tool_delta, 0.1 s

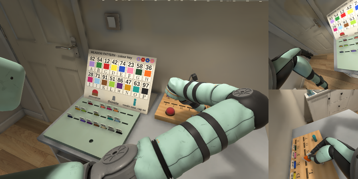R 277 523 579, 41 56 72, 53 49 -69, 0, tips 13 35 104, 14 43 105, 5 38 53. L -454 295 442, 0 100 0, 36 0 -93, 81, tips 13 10 103, 18 -89 104, 3 -90 105. Base. Camera 639, -3 59 81, 100 5 0

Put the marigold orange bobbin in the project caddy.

R508504507505493485500t505514494i503487494m500499500 L500500500
